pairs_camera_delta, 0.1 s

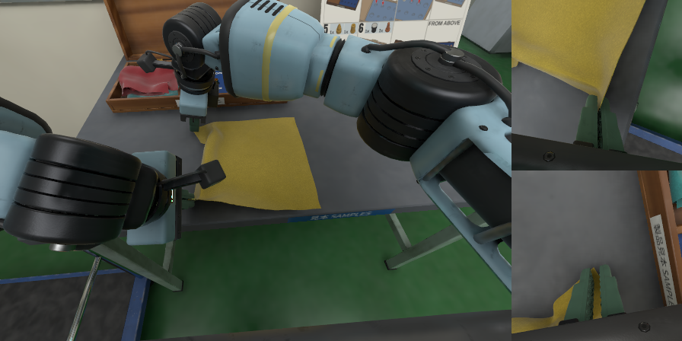R -143 -110 504, -25 44 86, -7 -90 44, 9. L -120 52 373, 8 18 98, 6 98 -18, 2. Base. Head -4 53. Camera 354, 0 -60 -80

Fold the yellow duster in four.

R: position x=-1 y=-1 z=+6 rotation rx=+0.0 ry=+0.1 rz=-0.1 grip=+1 | L: position x=+0 y=-1 z=+1 rotation rx=+0.0 ry=+0.0 rz=+0.0 grip=-1 | base forward=+0 left=+0 turn_left=+0.0
